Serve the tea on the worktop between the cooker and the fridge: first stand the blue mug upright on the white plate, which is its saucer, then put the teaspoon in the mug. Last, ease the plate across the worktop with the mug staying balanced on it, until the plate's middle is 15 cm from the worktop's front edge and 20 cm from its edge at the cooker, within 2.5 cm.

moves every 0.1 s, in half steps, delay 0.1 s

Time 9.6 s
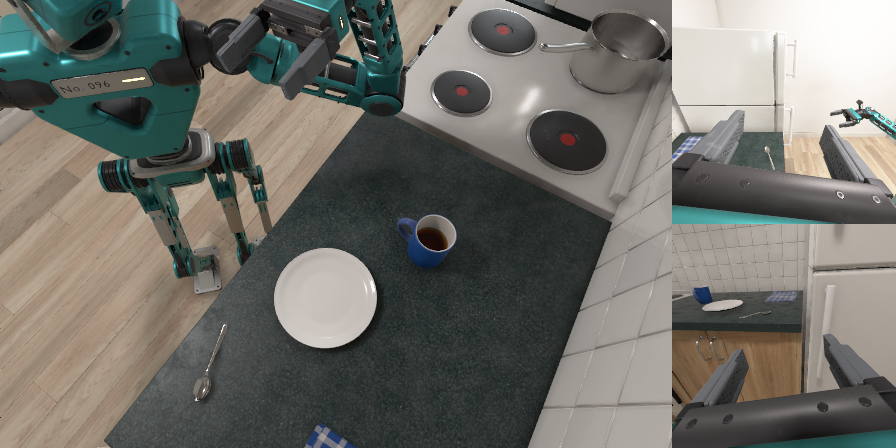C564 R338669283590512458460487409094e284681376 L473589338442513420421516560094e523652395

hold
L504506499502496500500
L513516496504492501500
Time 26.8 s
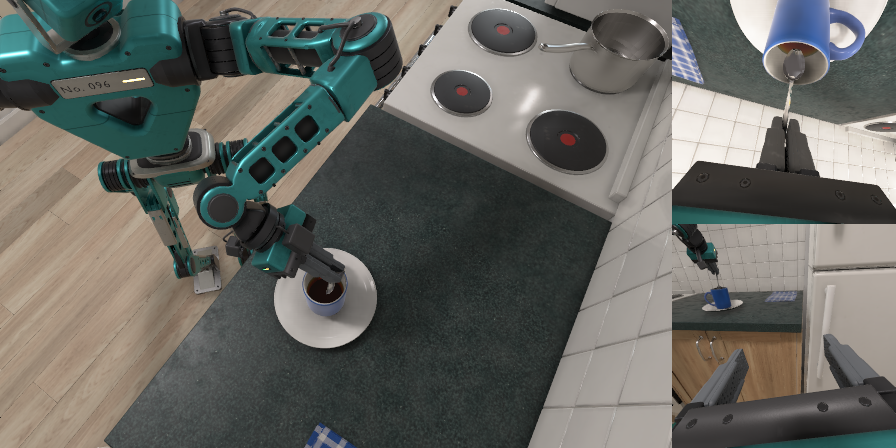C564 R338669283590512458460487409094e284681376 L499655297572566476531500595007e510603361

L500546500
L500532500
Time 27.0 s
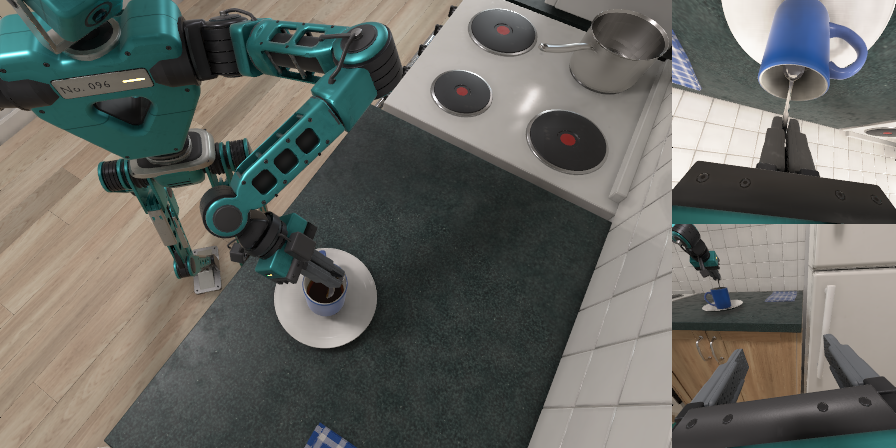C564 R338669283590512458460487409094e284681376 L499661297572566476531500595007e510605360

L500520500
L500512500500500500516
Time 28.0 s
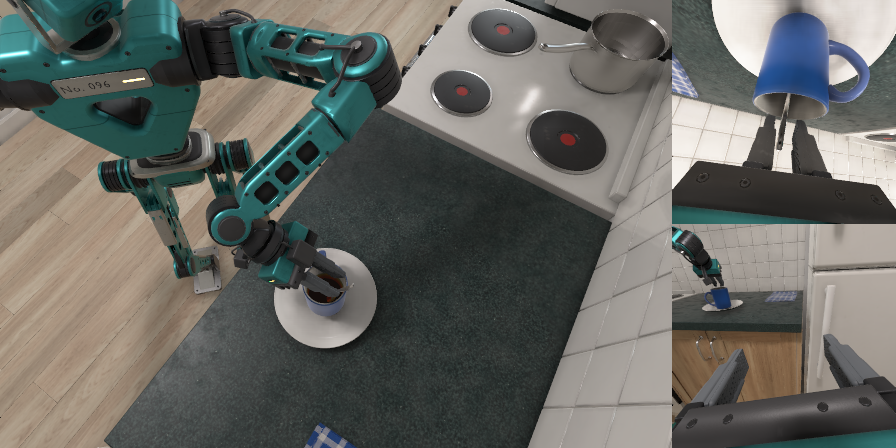C564 R338669283590512458460487409094e284682376 L499665297572566476531500595023e510606359

L491490503
L481478505
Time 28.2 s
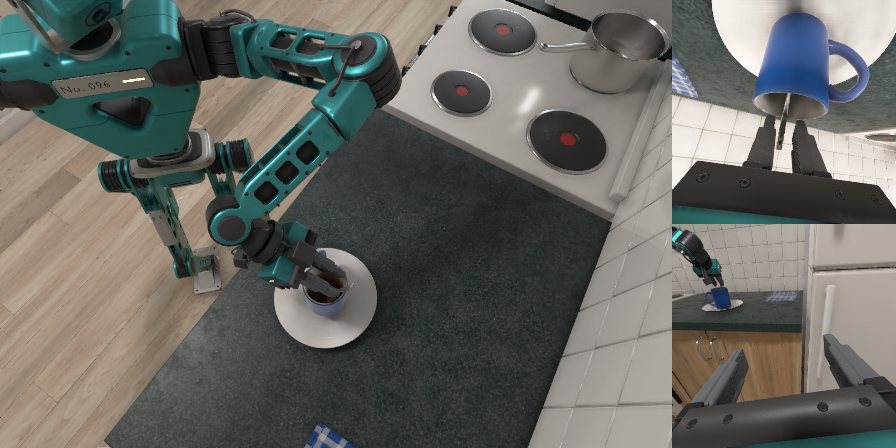C564 R338669283590512458460487409094e284682376 L499665297572566476531500595023e510606359

L472470510
L464464508496496501500e483474491
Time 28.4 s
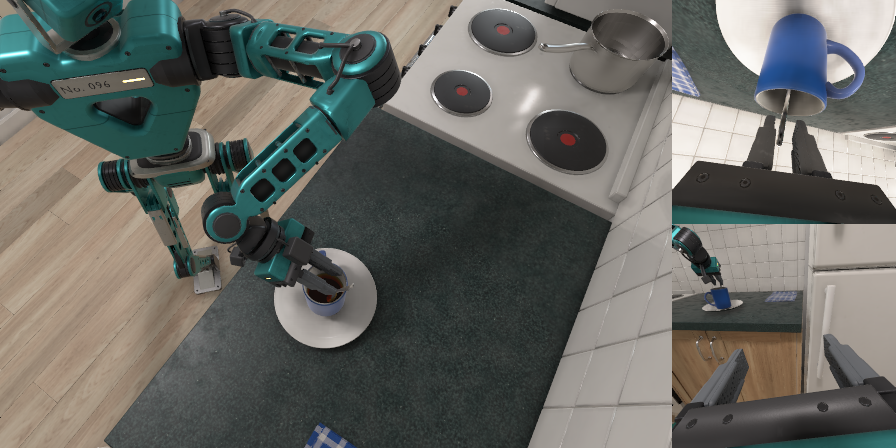C564 R338669283590512458460487409094e284682376 L497662297572566476531500595023e510605359

L461464506489488504540
L462474498483480507540e477480482
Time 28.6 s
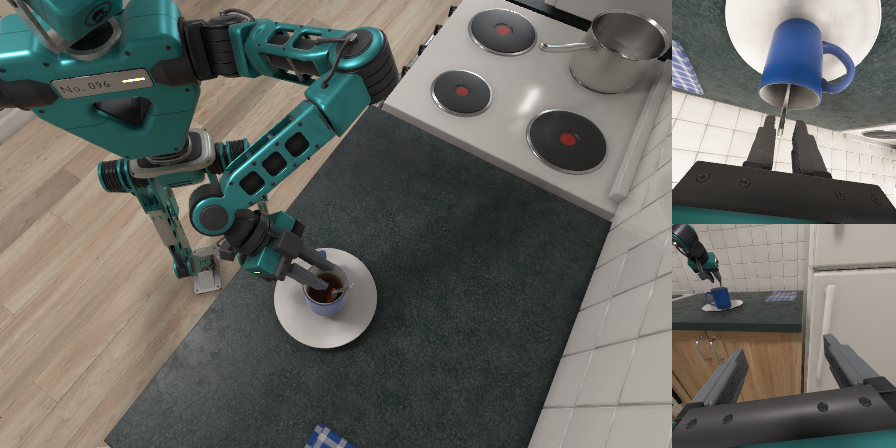C564 R338669283590512458460487409094e284681376 L492657299572566476529503596023e507601357

L467488488476472512540e471478481
L475502482467464515540e475488480
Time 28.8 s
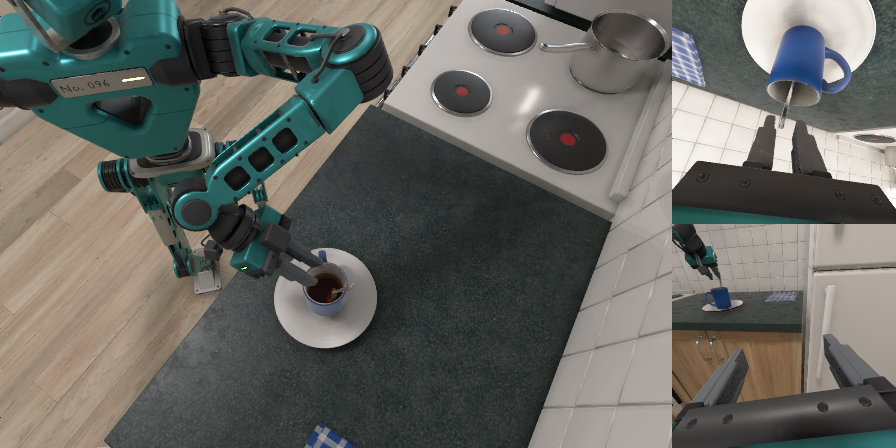C564 R338669283590512458460487409094e284681376 L489655298571566477523508597024e505600356

L482512477461460516540e482506477
L484520473461458518540
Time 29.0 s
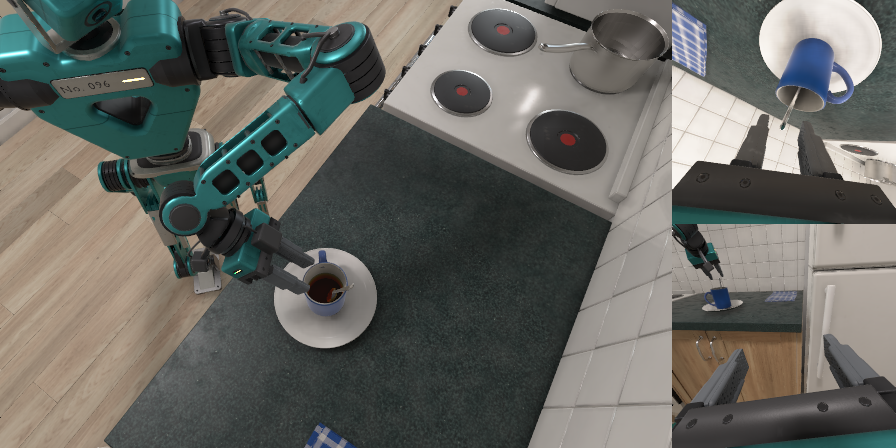C564 R338669283590512458460487409094e284681376 L486656296571568479505525597047e501599352

L484520473461458518535
L482518473459458515500
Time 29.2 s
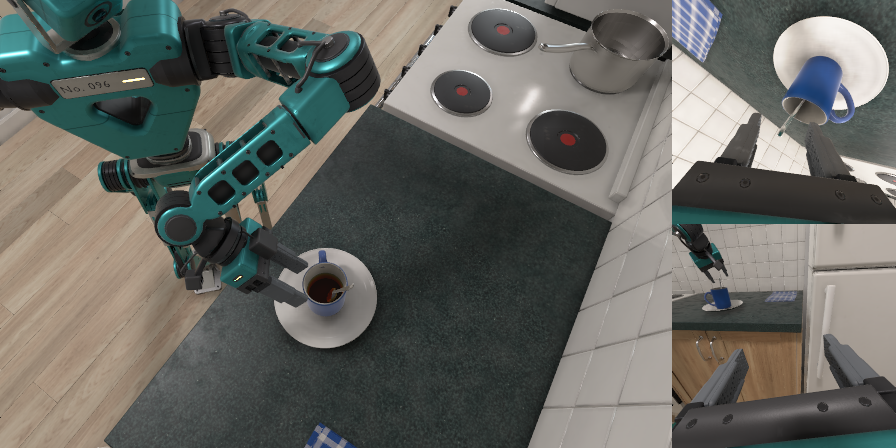C564 R338669283590512458460487409094e284681376 L484658293569569480488539591065e500602349

L484518473459458515500
L484520473459458517500
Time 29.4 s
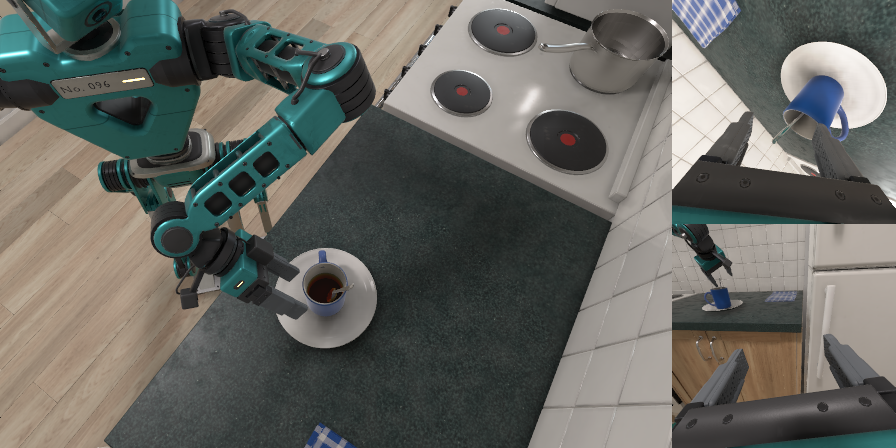C564 R338669283590512458460487409094e284681376 L482660290568570480471551581083e498604347

L484520473459458517500
L484520473461458518500
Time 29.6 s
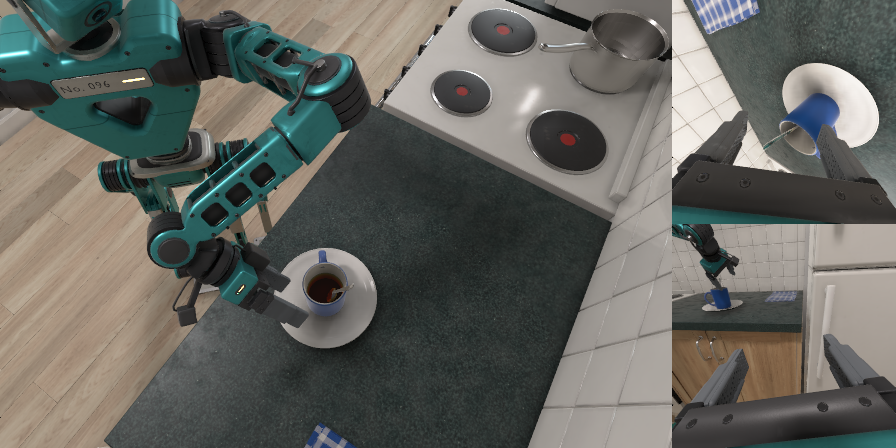C564 R338669283590512458460487409094e284681376 L481661288567571480459558570086e498605346

L488520474461458518500
L492522472459458515500
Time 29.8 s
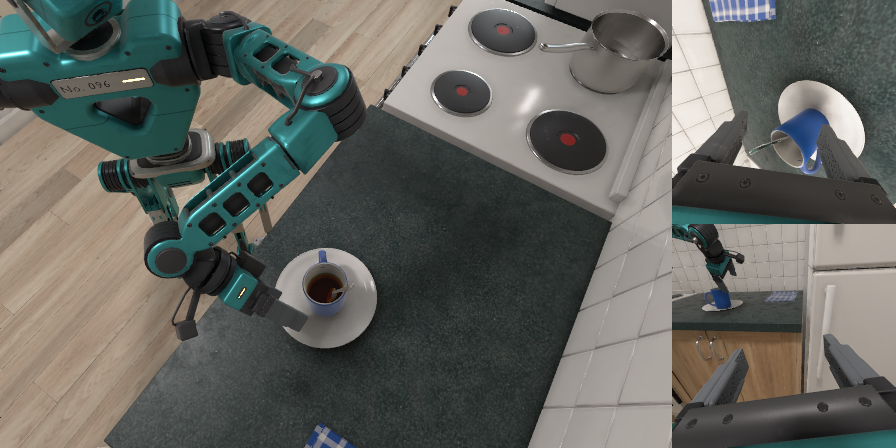C564 R338669283590512458460487409094e284681376 L479664284565573480442565548086e496609343

L494524473459456515500
L494524473461458518500
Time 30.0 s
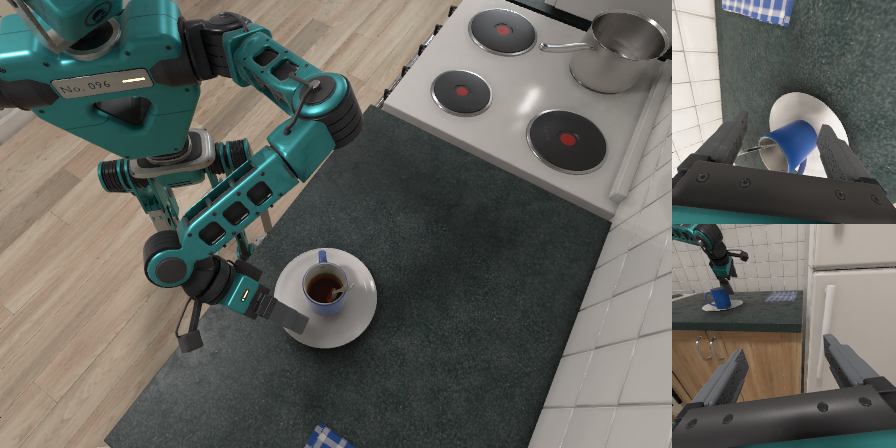C564 R338669283590512458460487409094e284681376 L478667281564574479431567527086e495611341

L497524471459458517500
L498524473459458517500
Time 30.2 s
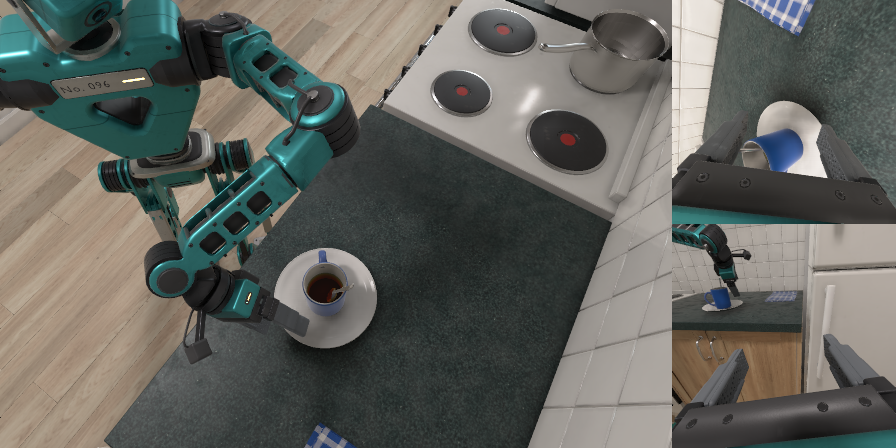C564 R338669283590512458460487409094e284681376 L478669279563575479426566511086e495613341

L498524473459458515500
L499524471461458516500
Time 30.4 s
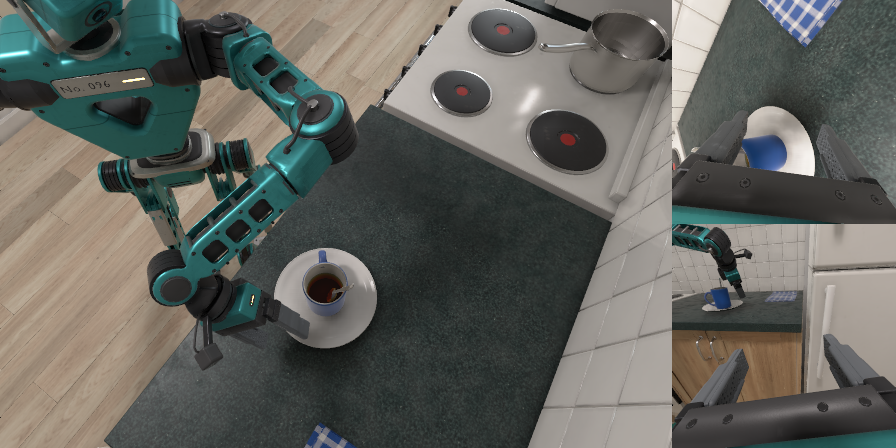C564 R338669283590512458460487409094e284681376 L477672275561575477421559483086e494617339

L499524471461458518500e491518490
L498524473459458517500
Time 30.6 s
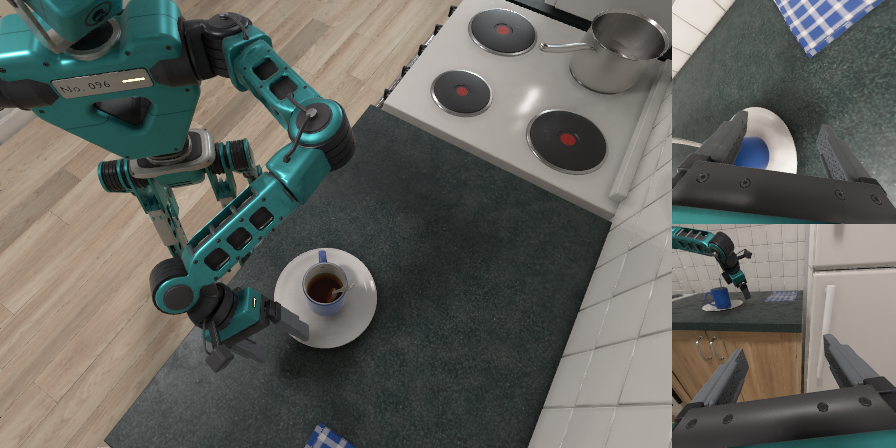C564 R338669283590512458460487409094e284681376 L477675272560576475422550462086e493619338

L496524473459458517500
L497524471459458517500
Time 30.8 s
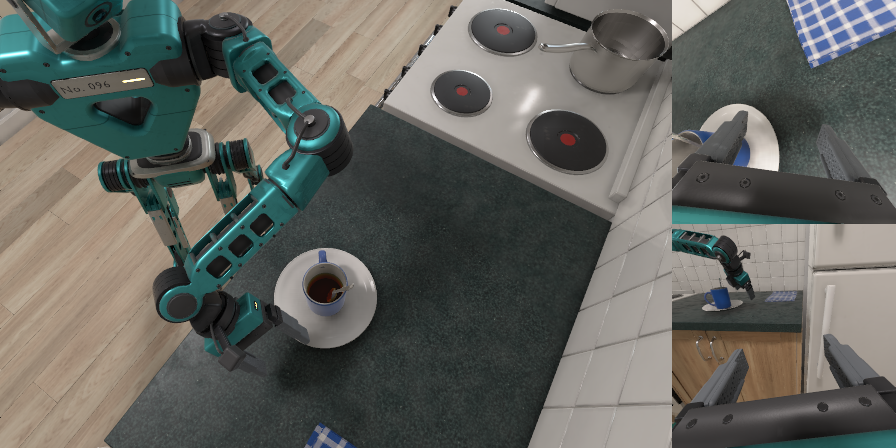C564 R338669283590512458460487409094e284682376 L477677269560576474425541447086e493620337

L499522471461458516500
L500520476465462514500
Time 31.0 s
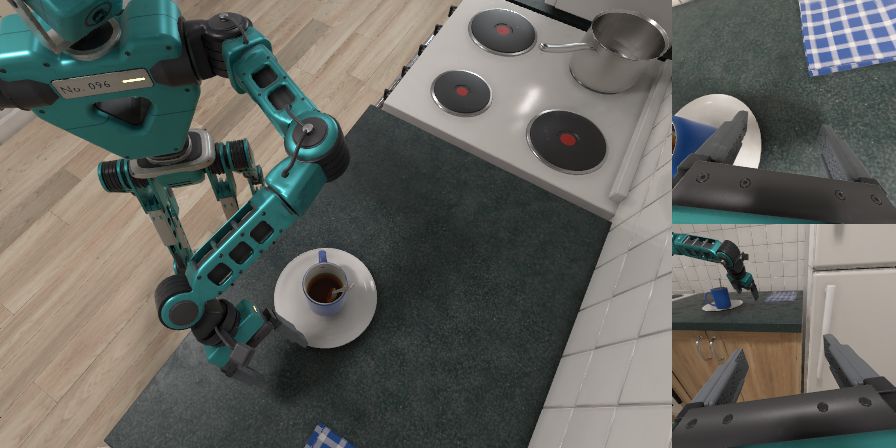C564 R338669283590512458460487409094e284682376 L477680266559575471436523427086e491625336

L499518480469468513500
L500512486478478509500
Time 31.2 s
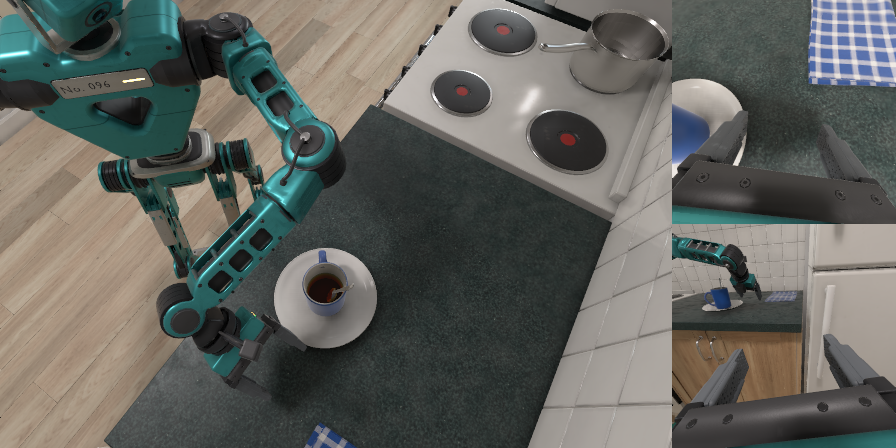C564 R338669283590512458460487409094e284682376 L477682263559575470444512418086e490626335

L499508492487488504500
L499502496493494503500
